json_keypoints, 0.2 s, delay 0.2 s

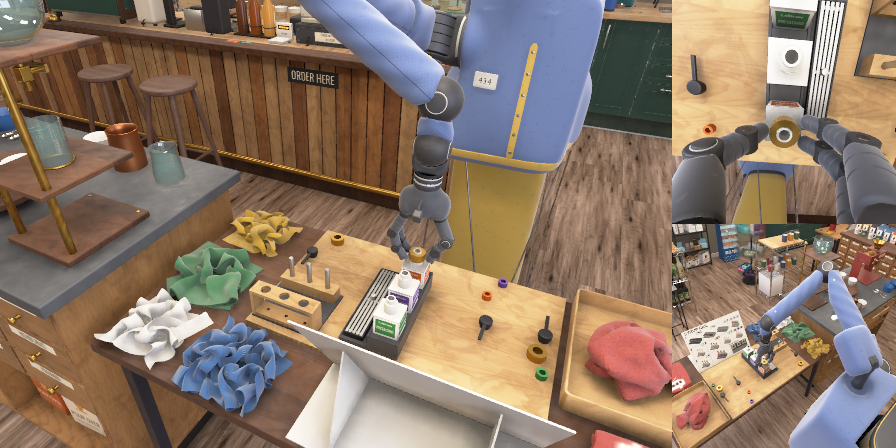R 631 -63 140, 1 -2 -100, 3 -100 2, 39, tips 0 -32 177, 15 30 179, -15 30 178. Base. Camera 1486 166 803, -74 -38 -56, -45 89 -1
{"arm": {"points": [628.8, -60.3, 259.5, 629.5, -33.4, 138.9, 631.5, -92.5, 140.2], "thumb": [0.0, -31.6, 176.6], "index": [15.2, 30.3, 178.6], "middle": [-15.2, 29.7, 178.1]}, "base": [0.0, 0.0, 0.000]}

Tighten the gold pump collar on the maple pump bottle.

{"arm": {"points": [626.9, -62.5, 259.3, 611.8, -46.1, 138.8, 648.1, -79.9, 139.9], "thumb": [0.0, -26.7, 176.6], "index": [15.2, 24.3, 177.6], "middle": [-15.2, 24.7, 178.1]}}
